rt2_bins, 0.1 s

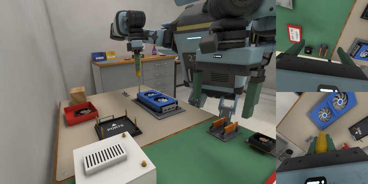R 425 -215 176, 2 0 -100, 71 70 1, 27. L 571 173 137, 0 -1 -100, -35 -94 0, 110. Base. Camera 912 239 274, -69 -65 -32, -67 74 -6

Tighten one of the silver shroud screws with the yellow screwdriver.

0 128 128 128 128 128 84 255 128 128 128 128 128 128 0 128 128 128
